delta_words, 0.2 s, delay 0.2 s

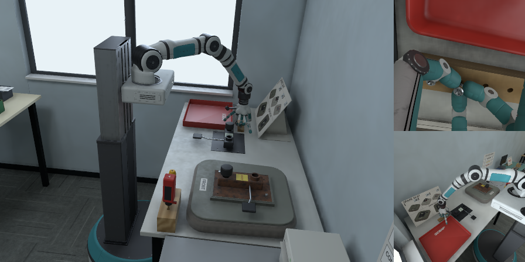R 325 928 1931, 0 100 0, 74 0 67, 7, tips 0 -11 132, 106 -34 135, 7 9 132, -7 10 132, -106 -34 135. Base. Camera 948, 2 45 89, 100 -5 0

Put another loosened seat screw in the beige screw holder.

R left 4 down 2 near 3 close 1t500501500i500500500m499500499r501499499l500500500 B500500500
